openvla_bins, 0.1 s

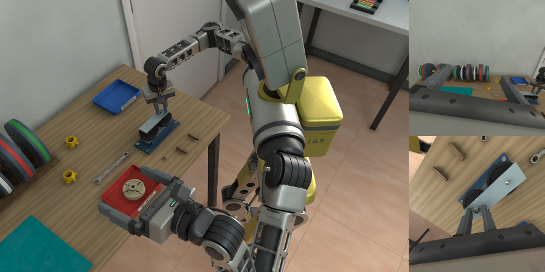R -167 -102 1322, 0 63 77, -91 32 -25, 22. L -148 102 652, -87 -34 37, 50 -49 71, 110. Base. Camera 1069, 0 -63 -77

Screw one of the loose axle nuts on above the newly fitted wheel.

128 128 128 128 102 96 51 128 128 128 128 128 128 255 128 128 128
